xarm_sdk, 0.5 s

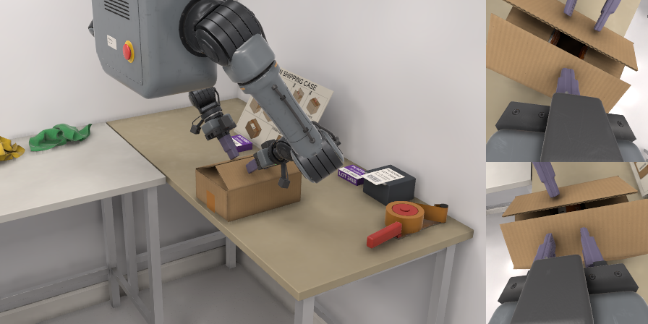R 379 136 142, 1 79 -61, 100 -1 0, 46. L 364 248 141, 17 -61 -78, -96 -27 0, 0. Base. Camera -653 -1362 972, 50 76 -41, 84 -54 1
right.set_servo_cartesian([379.0, 136.1, 142.3, 179.5, -52.6, 89.6])
right.set_gripper_position(415)
left.set_servo_cartesian([363.6, 248.2, 141.4, -179.7, -39.1, -74.7])
left.set_gripper_position(0)
base.move(0.0, 0.0, 0.0)

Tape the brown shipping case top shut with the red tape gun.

right.set_servo_cartesian([376.6, 82.2, 173.4, 179.1, -51.9, 90.5])
right.set_gripper_position(542)
left.set_servo_cartesian([358.8, 255.6, 197.5, -179.7, -38.9, -74.1])
left.set_gripper_position(362)
base.move(0.0, 0.1, 0.0)
